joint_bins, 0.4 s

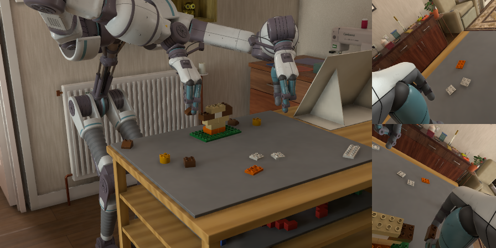R joints 148 30 -117 127 65 -83 118, 641 -39 125, 1 -1 -100, 94 -33 1, 13, tips 21 35 153, 23 81 154, 9 56 79. L joints 105 43 -60 93 68 -72 16, 858 163 148, -2 -1 -100, -87 49 1, 31, tips 21 -23 153, 22 -93 155, 9 -54 93. Torso joints 343. Base. Camera 1788 -887 546, -77 55 -32, 59 81 -2

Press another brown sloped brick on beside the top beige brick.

126 122 132 122 120 157 88 0 128 128 128 128 128 128 128 128 128 128 126 128 124 128 130 125 66 128 128 128 128 128 128 128 128 128 127 128 128 128
